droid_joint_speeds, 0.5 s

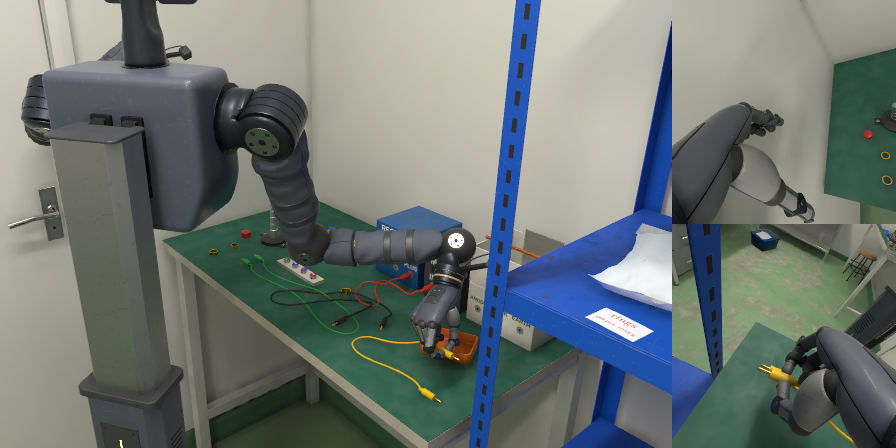R joints 26 -2 84 97 -68 -105 123, 115 -547 72, -17 -25 -95, -84 54 1, 0, tips 18 36 105, 19 58 107, 7 45 63, -10 41 57, -22 42 51. L joints 60 45 -35 111 50 -101 40, 561 252 403, 0 0 -100, -100 0 0, 96, tips 15 12 123, 21 -106 124, 4 -106 125, -13 -107 122, -28 -104 102. Torso joints 872. Base. Camera -917 -641 785, 88 27 -39, 29 -96 0

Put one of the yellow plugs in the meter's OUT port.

[0.26, 0.02, 0.09, 0.23, -0.32, 0.05, -0.31, 1.00, 0.000, 0.002, -0.002, 0.001, -0.004, -0.002, 0.000, 0.000, 0.000, 0.002, 0.003, -0.002, 0.000, 0.000, 0.000, 0.00, 0.00, 0.00, 0.00, 0.00, 0.00, 0.00, 0.00, 0.000, 0.000, 0.000, 0.000, 0.000, 0.000, 0.000, 0.000, 0.000, 0.000, 0.000, 0.000, 0.000, 0.000, 0.000, 0.001, 0.000, 0.000, 0.000]
